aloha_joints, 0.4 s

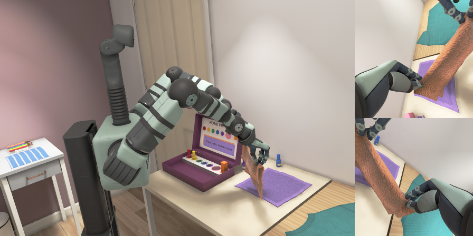R joints 138 -2 37 96 30 -6 -1, 562 -16 237, -1 -1 -100, 99 16 -1, 2, tips 11 28 105, 21 42 105, 6 44 105, -9 36 47. L joints 134 32 43 104 41 2 -30, 566 171 239, 0 -1 -100, -98 18 0, 0, tips 14 -31 106, 21 -42 106, 5 -43 105, -9 -36 47. Torso joints 755. Base. Camera 256 -1077 798, 1 95 -30, 99 -4 -11
[2.331, 0.561, 0.757, 1.817, 0.714, 0.027, -0.530, 0.00, 0.014, -0.031, 0.106, 0.021, -0.042, 0.106, 0.005, -0.043, 0.105, -0.009, -0.036, 0.047, 2.406, -0.038, 0.641, 1.679, 0.532, -0.104, -0.018, 0.02, 0.011, 0.028, 0.105, 0.021, 0.042, 0.105, 0.006, 0.044, 0.105, -0.009, 0.036, 0.047, 0.755, 0.000, 0.000, 0.000]

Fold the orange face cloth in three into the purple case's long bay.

[2.333, 0.565, 0.756, 1.824, 0.714, 0.030, -0.530, 0.00, 0.017, -0.066, 0.087, 0.015, -0.026, 0.098, 0.004, -0.027, 0.096, -0.009, -0.036, 0.047, 2.407, -0.036, 0.640, 1.683, 0.531, -0.104, -0.022, 0.00, 0.017, 0.062, 0.087, 0.015, 0.026, 0.098, 0.003, 0.028, 0.096, -0.009, 0.036, 0.047, 0.755, 0.000, 0.000, 0.005]
